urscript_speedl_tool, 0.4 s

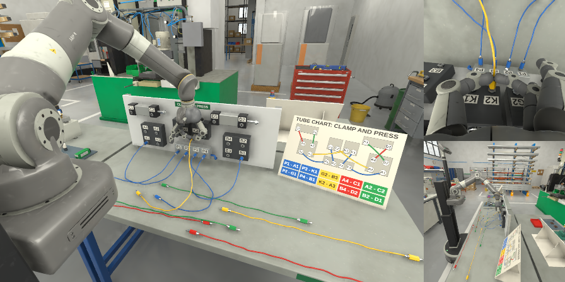R -103 443 900, 3 99 11, -96 0 28, 1, tips 0 -15 158, 30 95 176, 0 10 161, -30 94 176. Base. Camera 1392, -1 45 89, 100 2 0

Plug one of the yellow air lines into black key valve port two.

speedl(in_tool([-0.028, 0.000, -0.004, -0.01, -0.04, -0.03]), a=5)
rq_move(255)
set_thumb([0.000, 0.000, 0.000])
set_index([0.000, 0.000, 0.000])
set_middle([0.000, 0.000, 0.000])
set_ring([0.000, 0.000, 0.000])
set_base([0.000, 0.000, 0.000])
